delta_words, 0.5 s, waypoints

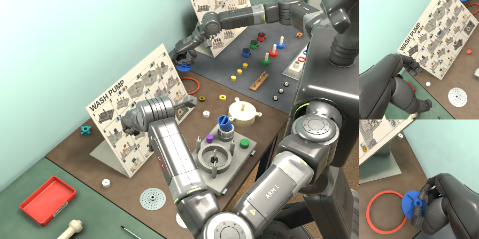R 24 1011 1283, -1 100 1, -100 -1 -2, 6, tips 18 31 107, 19 61 108, 6 45 63, -10 43 56, -22 42 51. L -88 785 680, 0 100 0, 49 0 -87, 62, tips 15 -8 124, 24 -85 125, 6 -86 125, -10 -40 66, -21 -39 59. Base. Camera 1927, 0 72 69, 100 -1 0

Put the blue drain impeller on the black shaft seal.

R right 85 up 15 near 90 tipnear 1 close 6t501508496i501491496m500500500r500500500l500500500 L right 0 open 1t500500500i500500500m500500500r500500500l500500500 B500500500
